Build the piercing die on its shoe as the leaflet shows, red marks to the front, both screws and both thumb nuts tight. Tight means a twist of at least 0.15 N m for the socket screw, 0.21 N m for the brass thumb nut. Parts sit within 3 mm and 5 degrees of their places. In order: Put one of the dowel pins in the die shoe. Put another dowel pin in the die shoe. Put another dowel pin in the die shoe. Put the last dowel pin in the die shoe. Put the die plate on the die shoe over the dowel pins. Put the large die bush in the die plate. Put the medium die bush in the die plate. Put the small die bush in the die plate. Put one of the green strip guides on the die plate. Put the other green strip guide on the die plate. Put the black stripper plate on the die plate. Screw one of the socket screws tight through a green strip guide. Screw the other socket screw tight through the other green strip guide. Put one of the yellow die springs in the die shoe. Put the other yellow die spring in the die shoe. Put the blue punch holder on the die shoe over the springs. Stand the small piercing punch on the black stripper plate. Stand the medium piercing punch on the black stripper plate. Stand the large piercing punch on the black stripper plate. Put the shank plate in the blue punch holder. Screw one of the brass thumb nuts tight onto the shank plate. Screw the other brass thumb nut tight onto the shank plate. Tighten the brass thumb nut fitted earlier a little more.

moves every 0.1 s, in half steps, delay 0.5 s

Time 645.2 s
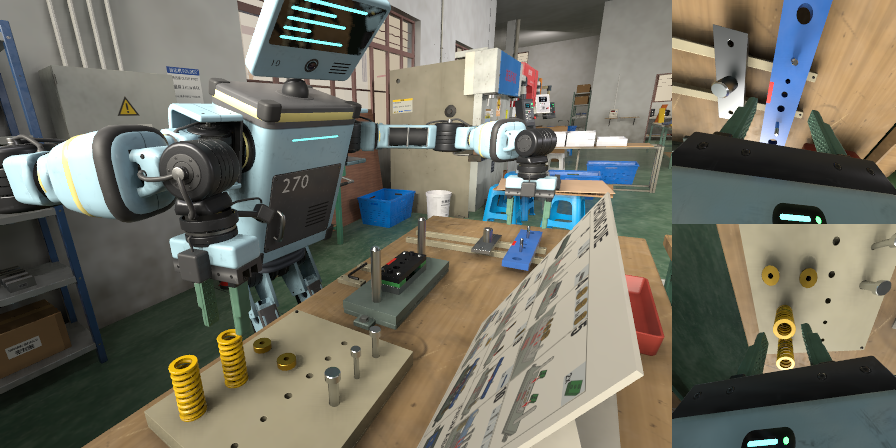C516 R456565353499600500590501456047e383511376 L623572468500600500580500440072e591514539

R500514500
R500506500
R500502500
R500500500500500500460
R500500500500500500460
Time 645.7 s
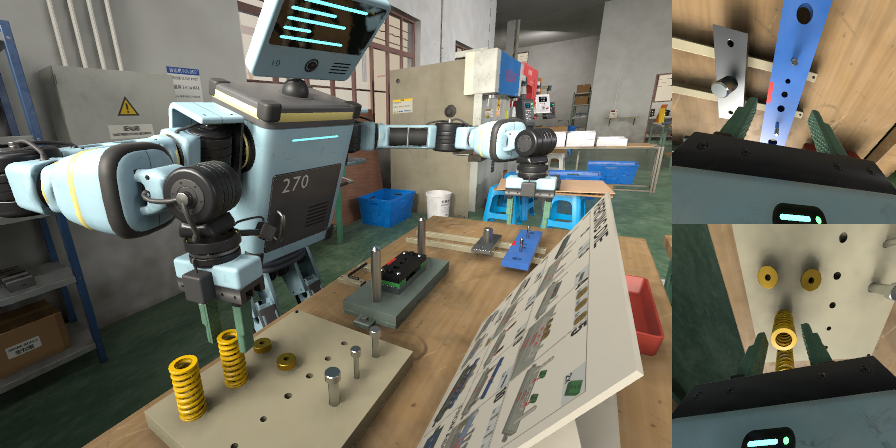C516 R456572353500600500590500456047e383512376 L623572468500600500580500440072e591514539

R500500500500500500461
hold
hold
hold
R500480500
